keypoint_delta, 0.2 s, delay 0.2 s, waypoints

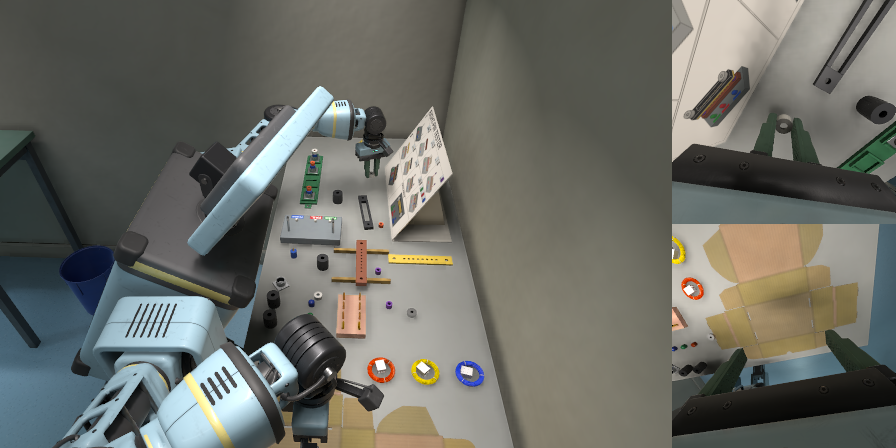R -34 706 332, 0 100 0, -4 0 -100, 110. L 124 919 1346, 0 100 1, -95 1 -32, 22. Base. Camera 983, 0 65 76, 100 0 0

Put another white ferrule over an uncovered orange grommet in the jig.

R500500500 L440480530504500504496500496 B500500500
